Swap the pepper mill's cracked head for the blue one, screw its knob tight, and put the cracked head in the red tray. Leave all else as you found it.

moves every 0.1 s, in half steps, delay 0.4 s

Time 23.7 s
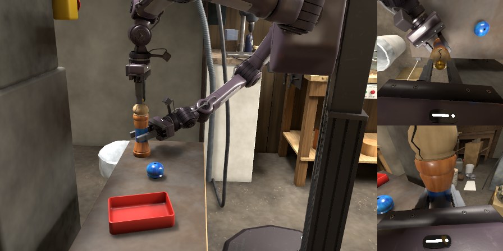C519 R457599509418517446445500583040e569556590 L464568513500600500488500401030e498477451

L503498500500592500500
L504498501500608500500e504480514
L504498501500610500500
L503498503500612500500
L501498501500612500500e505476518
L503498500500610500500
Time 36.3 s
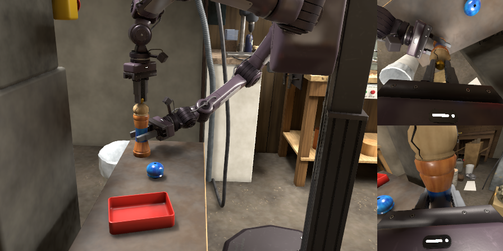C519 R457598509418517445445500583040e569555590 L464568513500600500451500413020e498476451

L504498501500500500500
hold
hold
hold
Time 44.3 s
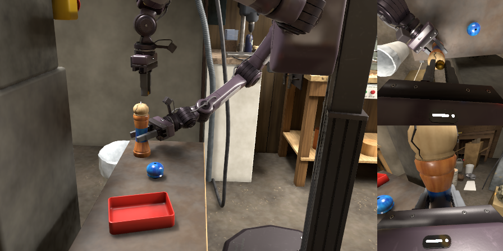C519 R457598509418517446445500583040e569556590 L470562508500600500473500404020e501471444

L542590468499550501500
L535592473500550500500e497560492
L526594480500546500500e497572492
Re497498497 L519592485500540500500e497568500
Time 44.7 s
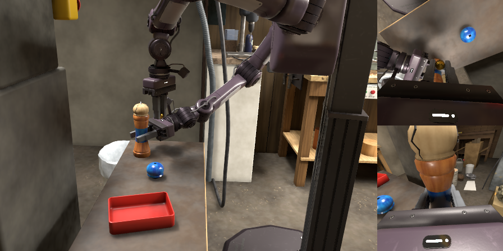C519 R457598509418517446445500583040e569556590 L482580498500600501440501420020e502478435

L512576492500530500500e497552506
L507558498501520501500e498540511
L503538503
L501522501
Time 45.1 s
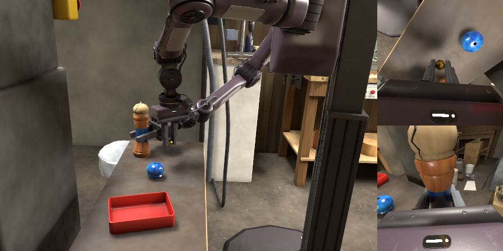C519 R457599509418517446445500583040e569556591 L489600492500600500415500447020e502490432

L501508499
hold
L503500500
hold
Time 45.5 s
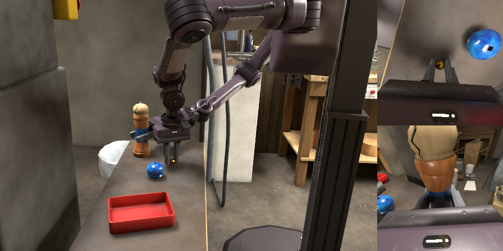C519 R457599509418517446445500583040e569556591 L490614491500600500408500462020e501499433

L501500501499500501515
hold
hold
hold
hold
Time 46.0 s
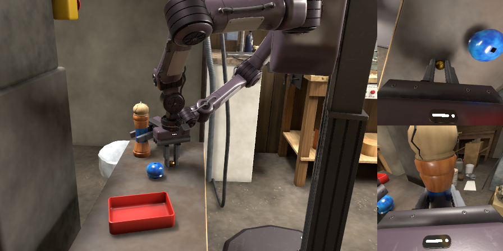C519 R457598509418517446445500583040e569556591 L490616491500600501408500462020e501500433

hold
L504494501
L504472501500502500500
L501448501500508500506
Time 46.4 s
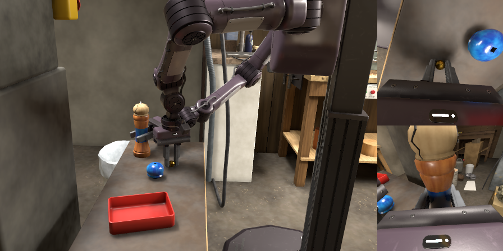C519 R457598509418517446445500583040e569556590 L490616491500600500408500462029e501500434

L499424501502540504500
L496410504503574511508
L495406506501592514500e510438482
L493410510498598517507e513446482
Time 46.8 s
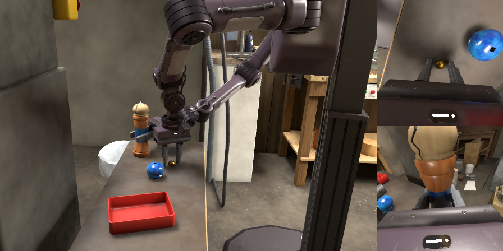C519 R457598509418517446445500583040e569556591 L490614491500600500407500462035e501499433

L488416516495600517500
L485420516492600517507
L477422522491600519500
L473426527490598520507e507456504
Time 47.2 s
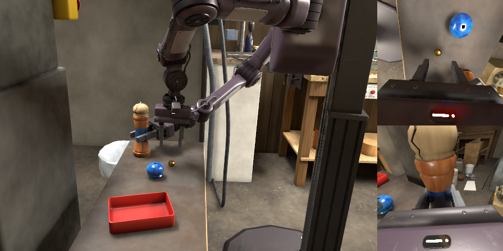C519 R457598509418517446445500583040e569556590 L489596492494600503401493509049e504488427

L466432534488598522500e504458514
L458440543484598523507e497460527
L449454554481594524500e489466544
L444466559481590524500e487472550
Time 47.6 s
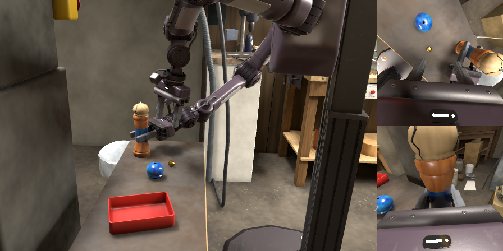C519 R457599509418517446445500583040e569556591 L485578495484598507436484575063e507478424

L449488551485572519500e487486545
L461506535489548515500
L481510518495524509500
hold
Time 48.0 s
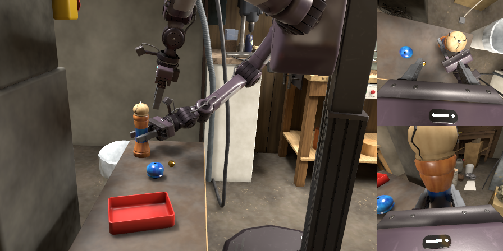C519 R457598509418517446445500583040e569556590 L475565504474596512505489599077e507469430

hold
L503498500500500500500
hold
hold
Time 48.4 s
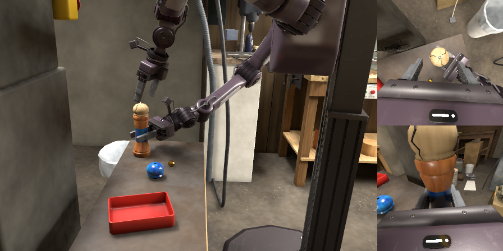C519 R457599509418517446445500583040e569556591 L466565512469594515543500590077e504467437

L499520501e490522505
L492542503500500500490e483542507
L490548505e483542509
L489542506501500501487e488528513
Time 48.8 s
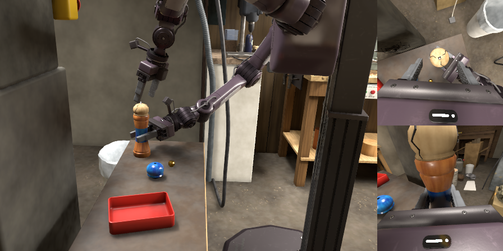C519 R457599509418517446445500583040e569556591 L466565512469594515544500590077e504467437

L493528507e491520513
L497516503e495510509
L500506503e496504510
L503502500e497504506
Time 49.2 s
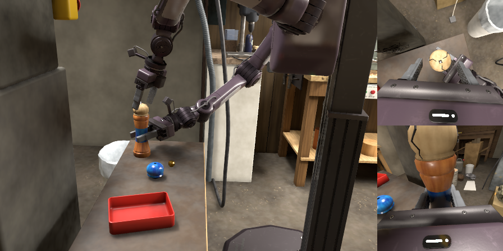C519 R457599509418517446445500583040e569556590 L464572513470594515544500590073e502474438

Le499504501
L503498500500500500460
L501498501500500500460
L501498501500500500460
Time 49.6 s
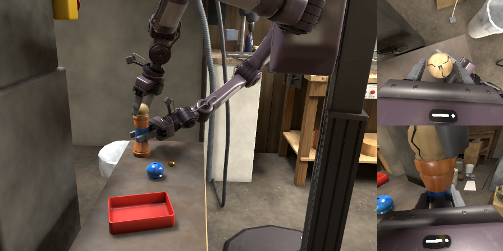C519 R457598509418517446445500583040e569556591 L463577514469594515544500590064e501476439

L504498501500500500460
L504498501499500501490
L503498500499500501490
L503498500500500500490
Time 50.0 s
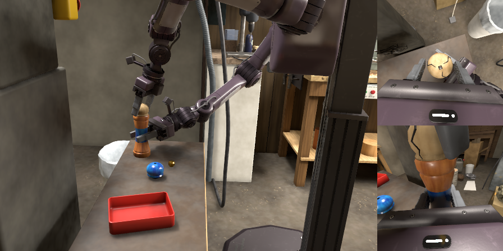C519 R457599509418517446445500583040e569556591 L463577513469594515544500590060e501476439

hold
hold
hold
hold
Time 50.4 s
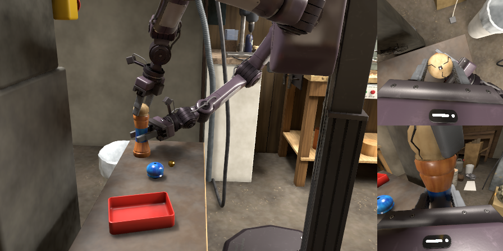C519 R457598509418517446445500583040e569556591 L463577514469594515544500590053e501476440

hold
L501472501
L501444501
L503422500500498500500
L504418496499496499500
L505442477499492499500
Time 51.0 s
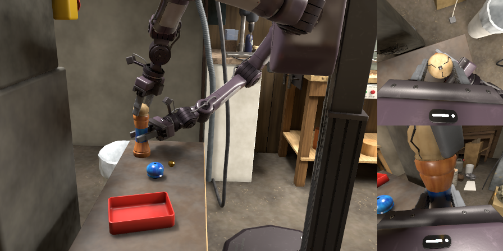C519 R457598509418517446445500583040e569556591 L463577513469594515544500590053e501476439

L505478453500488500500
L503514428500482500500e517508454
L504538412499478499500e517522448
L504552409499474499500e516546444
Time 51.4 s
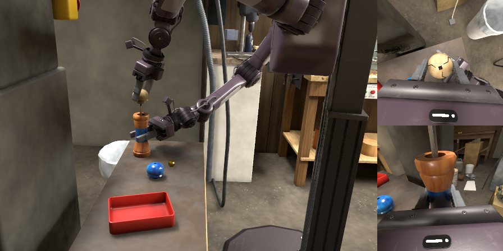C519 R457598509418517446445500583040e569556591 L463563513469594515543500590053e504470436

L505558411499472499500e518552444
L507562415499472499500
L507564418500472500500e522546458
L506564419499470501500e523550459
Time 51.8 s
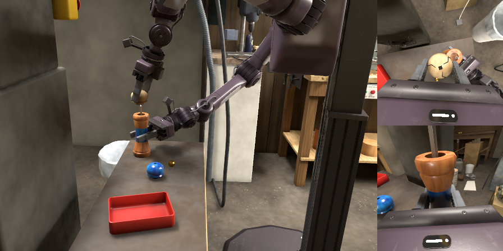C519 R457598509418517446445500583040e569556591 L464564498468594510531500595053e508471426

L504566420499470501500e522544466
L505570423499472501500e523540472
L506574425499474501500
L505574432500474503500
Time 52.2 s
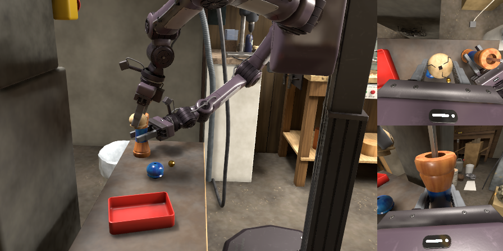C519 R457599509418517446445500583040e569556591 L465578479468595503510500600053e513482414

L504574442500478503500
L504568463500484503500e501534499
L503554481500490503500
L503536494500494500500
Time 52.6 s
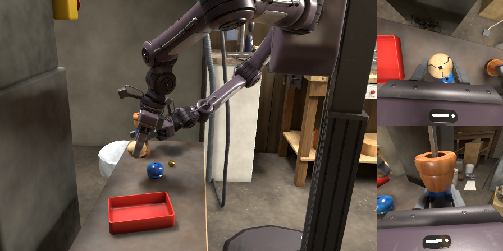C519 R457599509418517446445500583040e569556591 L465594462467594495488501599053e519491407

L501520501500498500500
L503508503
hold
hold
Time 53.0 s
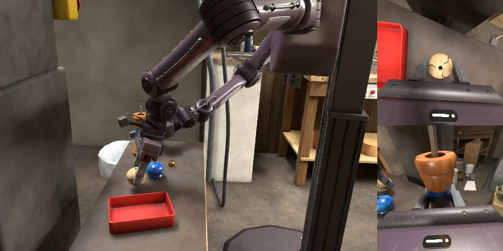C519 R457598509418517446445500583040e569556591 L466609452467594491475500597053e520498406

L503498500500500500514
L501498501
hold
hold
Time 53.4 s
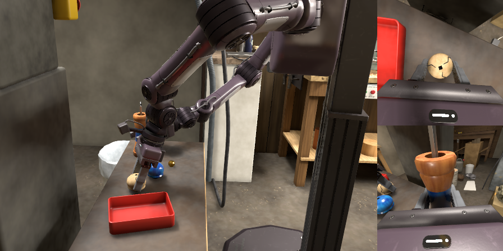C519 R457598509418517446445500583040e569556591 L466612452467594491474500597053e519499408

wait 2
L504494501
L510476504
L517456505500500500503
L526440510
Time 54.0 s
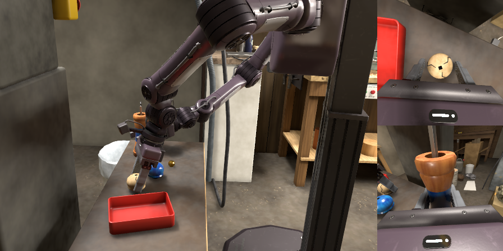C519 R457599509418517446445500583040e569556591 L466613452467594491474500597067e518499408

L534432520500502500504
L540444536500502497500
L544466553501502496504
L543490566501502496500
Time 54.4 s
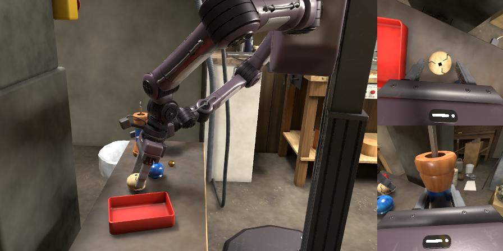C519 R457598509418517446445500583040e569556591 L467608453467594491474500597070e520498406

L542508570500502497500e449500551
L530524554500502497500e457508547
L513528533e472512534
L506520514
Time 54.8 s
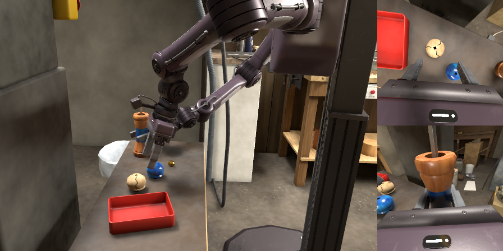C519 R457598509418517446445500583040e569556591 L475597460468595492475500597078e522495404

hold
hold
hold
hold
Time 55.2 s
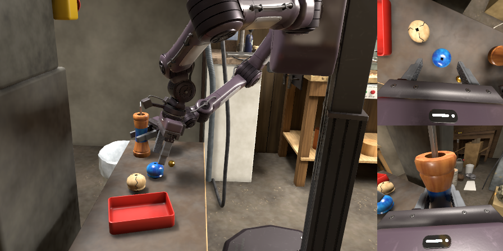C519 R457598509418517446445500583040e569556591 L481601472470595493477500597078e513497413

hold
L500498503
hold
hold
hold
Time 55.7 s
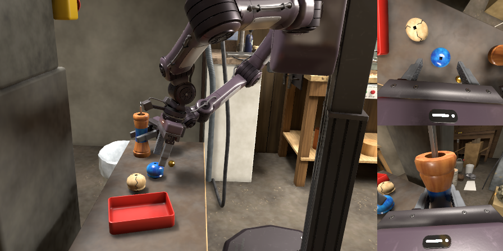C519 R457598509418517446445500583040e569556590 L481602472470595493477500597078e513497414

L497516500501502499500
L493536499500502497491
L491540498
L491532498500500500486
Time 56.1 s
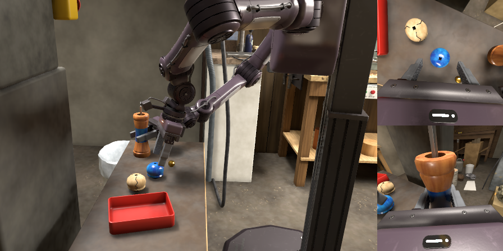C519 R457598509418517446445500583040e569556590 L481602473470595493477500597078e513497414

L493524499
L497516500
hold
L501500501
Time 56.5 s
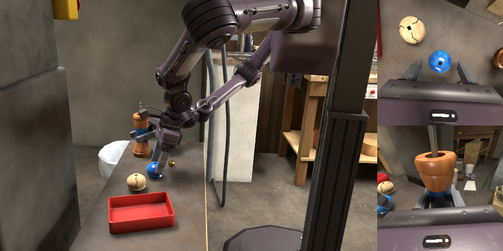C519 R457599509418517446445500583040e569556590 L479609472472596493477500597071e511500416

hold
L501498501500500500460
L501498501500500500460
L501498501499500501460
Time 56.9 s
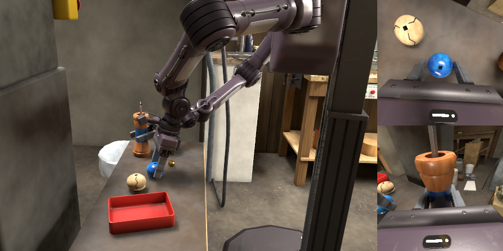C519 R457598509418517446445500583040e569556590 L478612472472596493477500597064e511501417

L503498500500500503460
L503498500500500500490
L503498500500500500490
L501498501500500500490
hold
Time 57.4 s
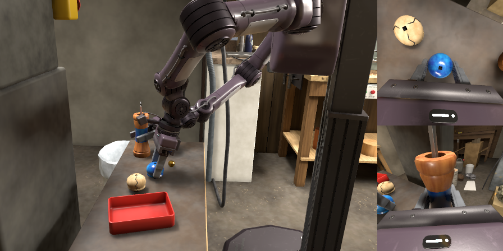C519 R457599509418517446445500583040e569556590 L478612472471595493478500597053e511501417

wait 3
L501470501
L500438506500502500500
L497414519500504500500e498464493
L494402530500506500500e493460505
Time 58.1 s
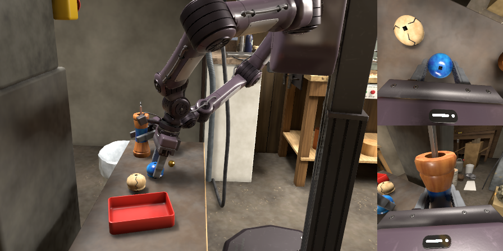C519 R457598509418517446445500583040e569556590 L478612472471596493477500597053e511501417

L489398539499508501500e489462515
L487400545497508500500e486464525
L485404549499508499500e480462531
L484406556500510500500e478442542
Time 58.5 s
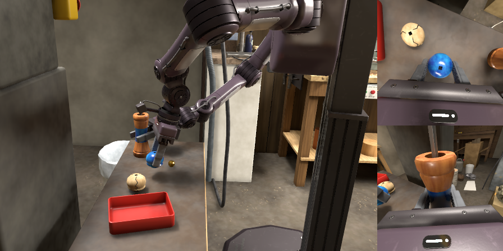C519 R457598509418517446445500583040e569556591 L477601474471596494479500598053e512497415

L483410560500510500500e479426553
L482414565500508500500e482422562
L478422572500508500500e485432567
L476432578500508500500e487442574
